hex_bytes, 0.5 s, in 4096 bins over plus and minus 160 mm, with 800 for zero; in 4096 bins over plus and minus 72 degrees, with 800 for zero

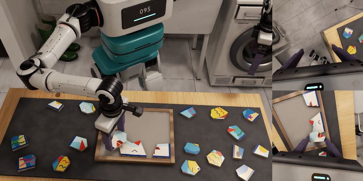R -74 840 493, 0 100 0, -45 0 -89, 73. L 480 789 826, 0 100 0, -33 0 -94, 128. Base. Camera 916, 0 76 65, 100 0 0

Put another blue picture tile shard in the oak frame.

C6267A87E8017F94D7811800800800800800800000800800800
